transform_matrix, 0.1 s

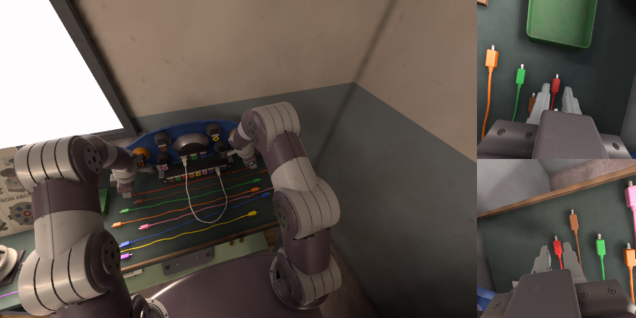R 521 -241 46, 21 -34 -92, -98 0 -22, 25. L 523 285 47, 16 34 -92, 99 -1 17, 25. Base. Camera 18 -23 686, 64 -19 -75, -29 -96 0
right matrix: -0.073 -0.976 0.207 0.521 -0.941 -0.001 -0.338 -0.241 0.330 -0.219 -0.918 0.046; gripper: 0.025
left matrix: -0.050 0.985 0.164 0.523 0.939 -0.010 0.345 0.285 0.341 0.171 -0.924 0.047; gripper: 0.025
base: 0.000 0.000 0.000

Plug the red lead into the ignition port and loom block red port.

right matrix: -0.090 -0.970 0.228 0.523 -0.941 0.008 -0.339 -0.240 0.327 -0.245 -0.913 0.028
left matrix: -0.068 0.985 0.157 0.527 0.937 0.009 0.348 0.289 0.342 0.171 -0.924 0.029
